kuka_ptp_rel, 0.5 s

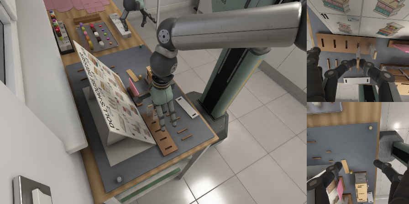R joints 128 48 -124 120 -74 20 -24, 460 -260 1004, -1 1 -100, -100 -1 1, 69, tips 0 -44 145, 23 102 129, 0 42 146, -23 103 129. L joints 112 29 -123 97 -65 16 -114, 560 180 923, 0 0 -100, 1 -100 0, 1, tips 0 10 144, 23 -84 142, 0 -8 146, -23 -87 141. Torso joints 717. Base. Camera 761 483 1471, -30 -50 -81, -89 46 5

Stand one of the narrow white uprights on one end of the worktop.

R: PTP_REL {A1 -0.19, A2 -0.08, A3 -0.10, A4 -0.24, A5 0.11, A6 -0.08, A7 -0.16}
R: GRIP(69.3)
L: PTP_REL {A1 6.09, A2 -3.06, A3 6.85, A4 10.55, A5 -3.86, A6 3.66, A7 13.48}
L: GRIP(0.0)
L: SET_index({index_x 0.0, index_y 3.2, index_z 1.5})
L: SET_ring({ring_x 0.0, ring_y -3.6, ring_z -3.1})
